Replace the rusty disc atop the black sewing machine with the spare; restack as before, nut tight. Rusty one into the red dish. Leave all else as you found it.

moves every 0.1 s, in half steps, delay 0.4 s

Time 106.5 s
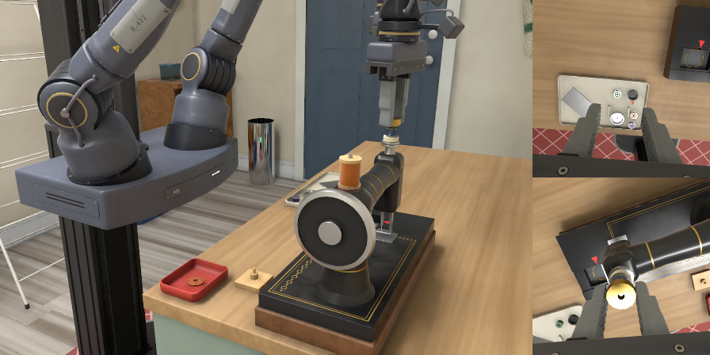C518 R555537442499600501416500446027e471471451 L568526506500600500451500413040e499453556

R493504500497616499500
R493504500498616501500
R493504500500618500500
R493504500499592498510
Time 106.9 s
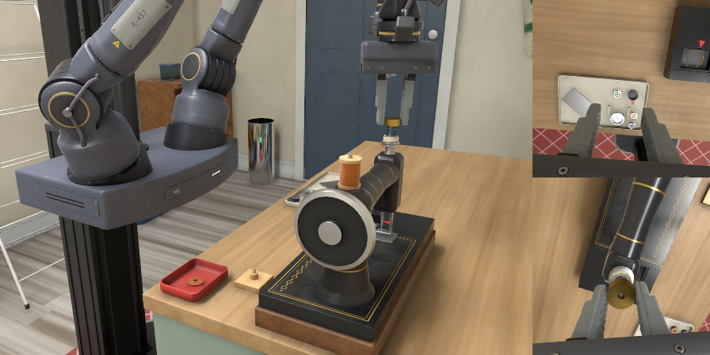C518 R555537442500600500405500531027e471470455 L568526506500600500451500413040e499453556

R493504500497544499509
hold
hold
R493502500500500500500
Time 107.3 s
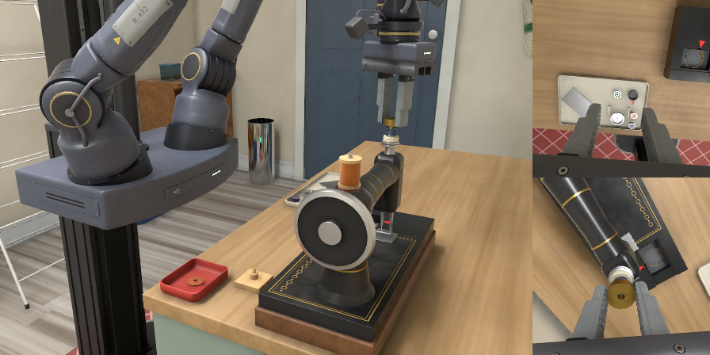C518 R555537442500600500457500590027e472470459 L568526506500600500451500413040e499453556

hold
R492500502500472500500
R492502502500426500500
R493502500499394498500
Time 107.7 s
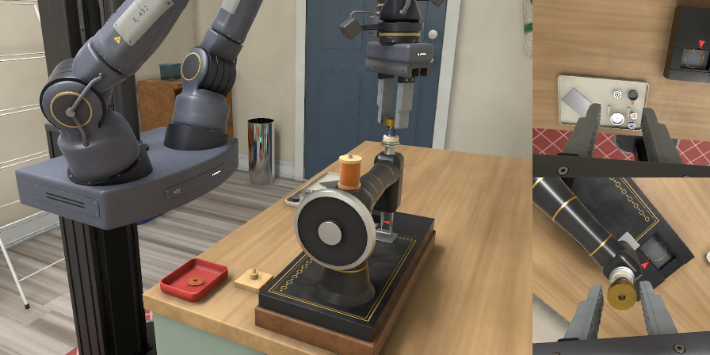C518 R555538442500600500462500592036e472471459 L568526506500600500451500413040e499453556

R492502498499386498500
R491500501500382500500
R493500500500384500500
R493502500500382500500
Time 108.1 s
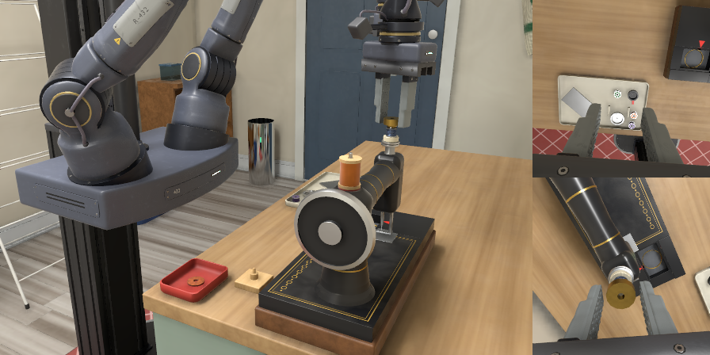C518 R555538442500600500423500564036e472470457 L568526506500600500451500413040e499453556

R492502502500380500500
R492502502500384500500
R492502502500382500500
R491504501500384500500
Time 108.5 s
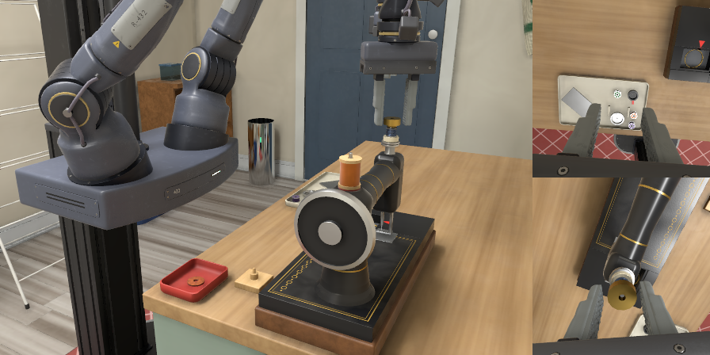C518 R555538442500600500402500480036e471471453 L568526506500600500451500413040e499453556

R491504501500380500500
R491504501500382500500
R494502501500382500500
R494502501500384500500
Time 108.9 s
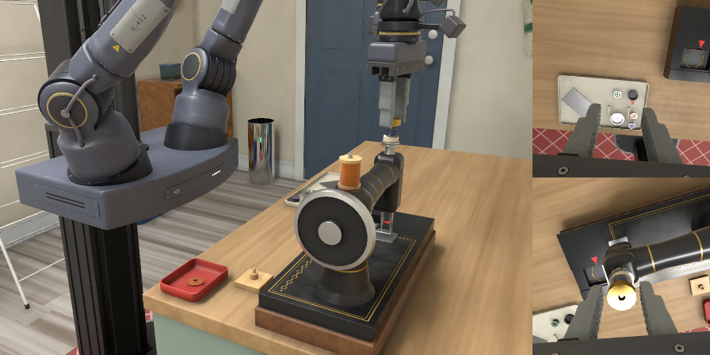C518 R555537442500600500454500411036e471471449 L568526506500600500451500413040e499453556

R492502502500382500500
R492502502500384500500
R492504502500384500500
R492504502499382498500
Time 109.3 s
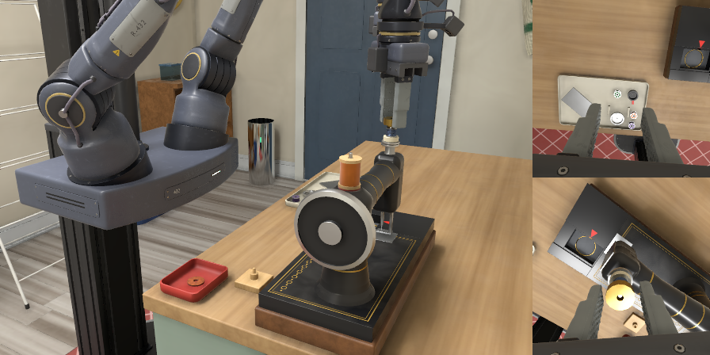C518 R555538442500600500541500409036e471473445 L568526506500600500451500413040e499453556

R491502501499382498500
R494500501500380500500
R494502501500380500500
R492502502500382500500
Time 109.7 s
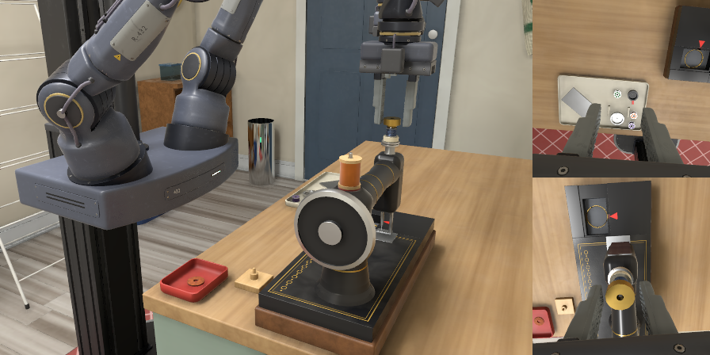C518 R555538442500600500597500474036e471474442 L568526506500600500451500413040e499453556

R492500502500382500500
R494502501502410499500
R494504501502456499500
hold
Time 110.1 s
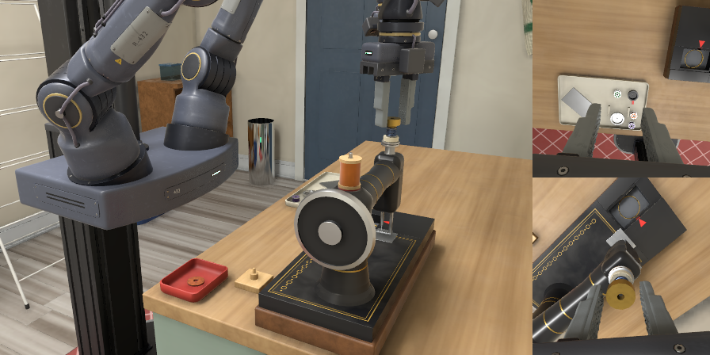C518 R555538442500600500580500561036e471476439 L568526506500600500451500413040e499453556

hold
hold
hold
hold
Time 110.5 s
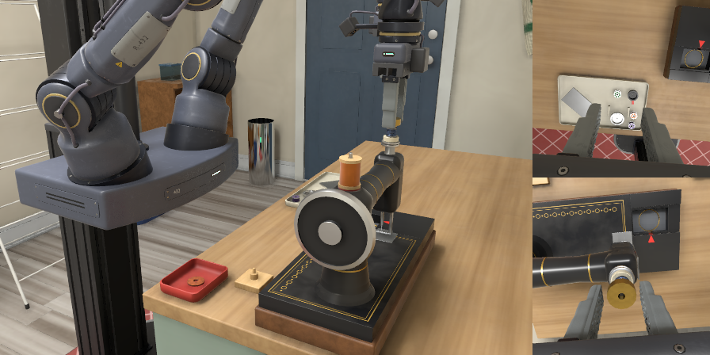C518 R555538442500600500548500587036e471477438 L568526506500600500451500413040e499453556

hold
R490502503
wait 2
R494502501
R494502501499500498496
hold
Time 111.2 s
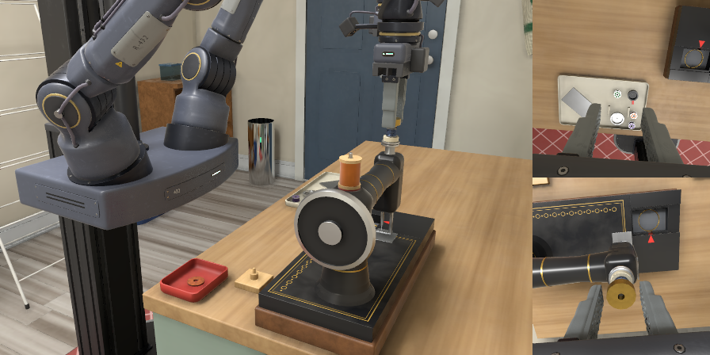C518 R555538442500600500549500587036e471476438 L568526506500600500451500413040e499453556

R494500501500500500483
hold
hold
hold
R494500501500526500500
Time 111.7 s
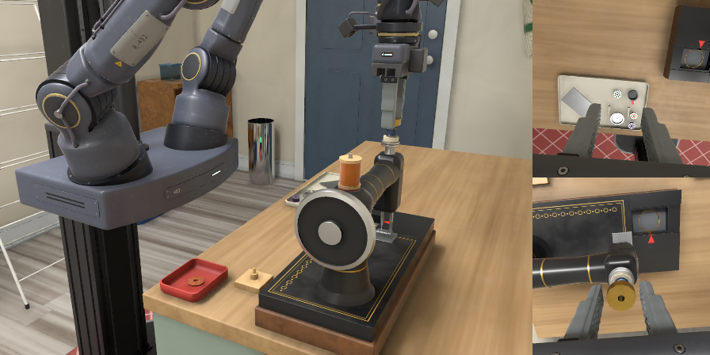C518 R555538442500600500549500587027e471476438 L568526506500600500451500413040e499453556

R494500501500574500490
R494500501499608498500
R494500501497616499500e540542516
R494500501498616501500
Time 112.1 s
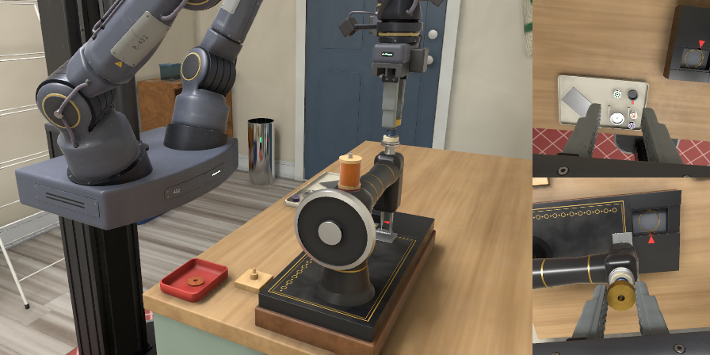C518 R555538442499600500556500583026e471476438 L568526506500600500451500413040e499453556

R494500501500618500500
R493502500497620499500
R493502500497618499500
R493502500498616501500
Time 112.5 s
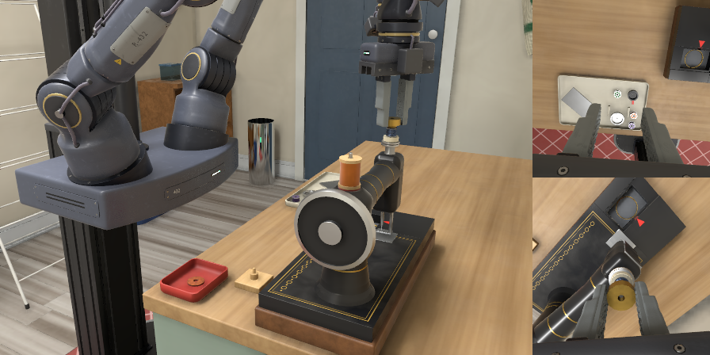C518 R555538442500600501599500514026e471475440 L568526506500600500451500413040e499453556

R494502501500620500500
R494502501499618498500
R493502500498618501500
R493502500498618501500
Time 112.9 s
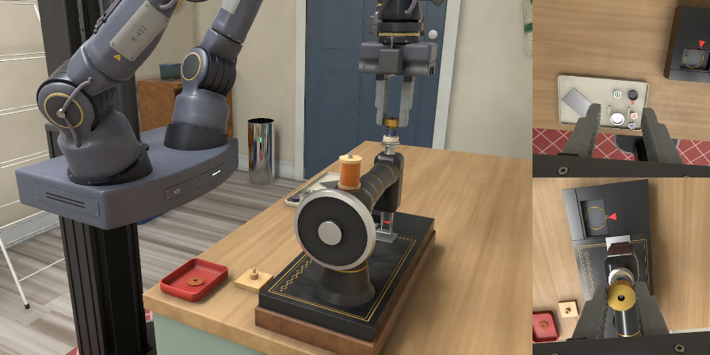C518 R555538442500600500572500431026e471473443 L568526506500600500451500413040e499453556

R493502500497618499500
R494502501497616499500
R494502501497620499500
R494502501499618498500
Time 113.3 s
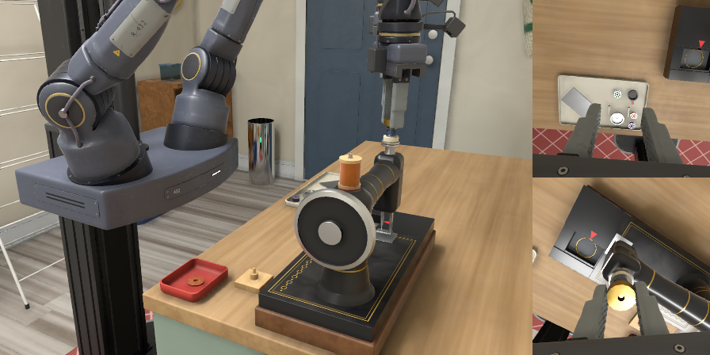C518 R555538442500600500490500400026e471472447 L568526506500600500451500413040e499453556

R494502501500616500500
R494502501500618500500
R494502501498620501500
R494502501498618501500
